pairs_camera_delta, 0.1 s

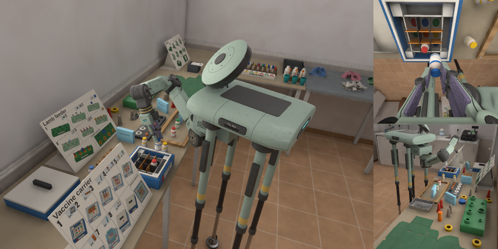R -148 65 1298, 27 87 42, 31 -49 82, 22. Base. Camera 949, 7 -85 -53

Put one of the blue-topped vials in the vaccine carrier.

position x=+0 y=+4 z=+2 rotation rx=+0.1 ry=+0.0 rz=+0.0 grip=-10
